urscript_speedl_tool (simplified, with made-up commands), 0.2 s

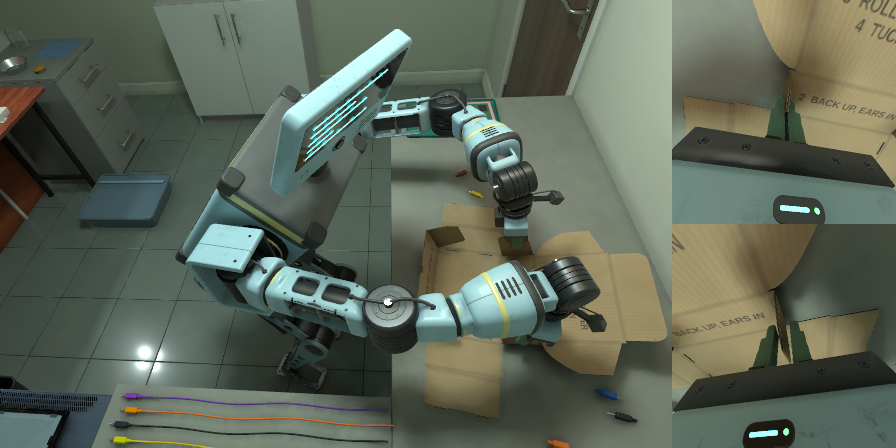R 313 863 402, -14 99 4, -23 0 -97, 18. L 364 862 639, 23 97 -5, -23 1 -97, 2. Base. Camera 927, -7 76 65, 100 9 0

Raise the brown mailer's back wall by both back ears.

right: speedl(in_tool([-0.038, -0.002, -0.011, -0.01, -0.04, 0.00]), a=5)
right: rq_move(213)
left: speedl(in_tool([-0.038, 0.000, -0.024, 0.00, 0.68, -0.02]), a=5)
left: rq_move(254)
set_base([0.000, 0.000, 0.00])
